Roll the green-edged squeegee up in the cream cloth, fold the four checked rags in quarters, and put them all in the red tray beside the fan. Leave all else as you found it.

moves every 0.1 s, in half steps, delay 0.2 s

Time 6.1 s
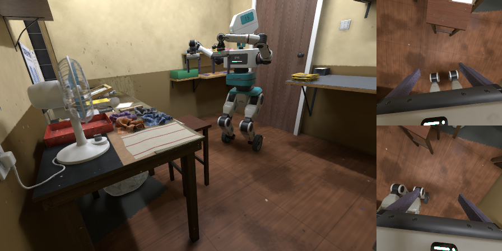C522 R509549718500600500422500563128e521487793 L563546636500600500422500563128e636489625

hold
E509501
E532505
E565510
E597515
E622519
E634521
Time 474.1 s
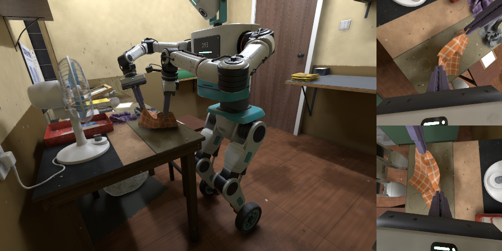C522 R434567481528592472410515459003e434487571 L467566456478594525487472595003e530517383

R524480509500508494500 L510480495501528509500
R524480509500508496500 L511480494501528509500
R522480509498508495500 L509478493503530510500
R524480509498506493500 L510480495503530510500
R524480509500506494500 L510480495501528509500
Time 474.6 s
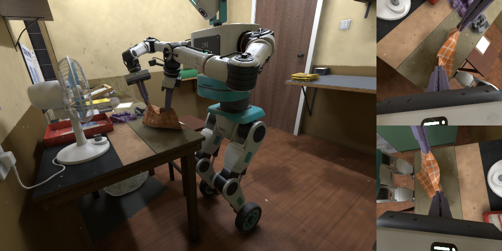C522 R441561484529591470408518465003e436486577 L470560454478592532516471594003e535516380

R524478509500508496500 L511480494501528509500
R522478509500508496500 L511480494501530509500
R524480509500506496500 L512480496503530510500
R524480509500506494500 L511480494503528510500
R526478510500506494500 L515478495501528509500
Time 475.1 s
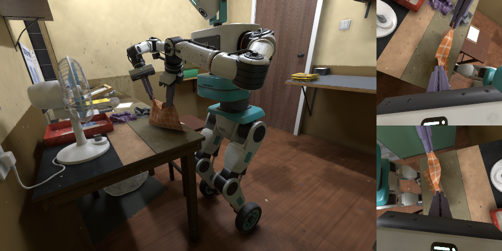C522 R448555487531589467407522472003e439486583 L473555453480590540545472585003e540515377

R540468513500500494500 L533468504503522503500
R556458517501494492500e511486515 L553458512505514498500
R562454517501490492500 L563454516506512496500
R564454518503488493500 L562454517507512494500
R562454517504488491500 L561456519505512491500e515478489
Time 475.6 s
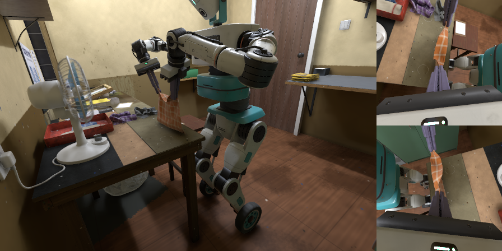C522 R458547490536587466408528473003e442485587 L481547453485587547563472572003e544513375

R562460517504490491500 L561458519505510491500
R560476521504490491500 L559474520505508491500
R555492523504490489500 L556492522507508492500
R553498523506492490500 L555500523507508492500
R552500522505492491500 L553500525505508491500
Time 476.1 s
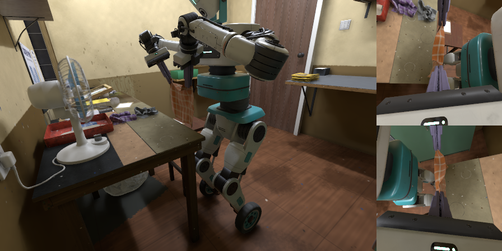C522 R475536495545585472413535465003e443482589 L497536458495585552568465564003e548508373

R542500518503494493500 L541500520505508493500
R527500513502496494500e503496503 L527500513504506495500
R514500508 L513500505
hold
hold
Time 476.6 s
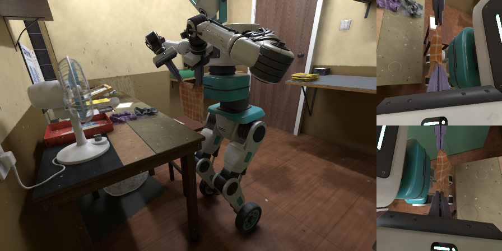C522 R487536500552582478418542461003e443482590 L510536464503583556570458558003e551510372

hold
hold
hold
hold
hold
